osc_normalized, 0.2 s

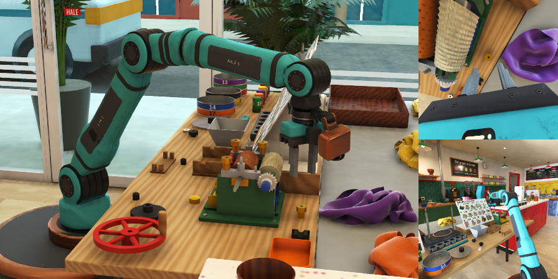R 794 -512 904, 0 0 -100, 82 57 0, 41. Base. Camera 762 -1933 1414, -13 95 -30, 99 14 1

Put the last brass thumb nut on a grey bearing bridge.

[0.007, -0.007, -0.150, 0.002, 0.003, 0.358, 0.26, 0.000, 0.000, 0.000]
